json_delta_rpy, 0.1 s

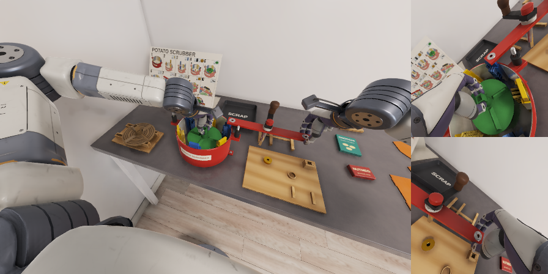R 546 -188 137, 0 0 -100, 100 1 0, 30, tips 15 25 124, 23 70 125, 5 70 125, -10 43 55, -22 42 51. L 494 165 101, 0 0 -100, -99 16 0, 16, tips 15 -33 123, 23 -64 124, 6 -63 125, -10 -42 56, -22 -42 51. Base. Camera 125 27 478, 64 23 -73, 34 -94 0

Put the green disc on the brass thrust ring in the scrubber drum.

{"right": {"grip": 0.16}, "left": {"position": {"x": 0.0, "y": 0.0, "z": -0.9}, "rotation": {"roll": 0.0, "pitch": 0.0, "yaw": -0.5}, "grip": 0.01}}
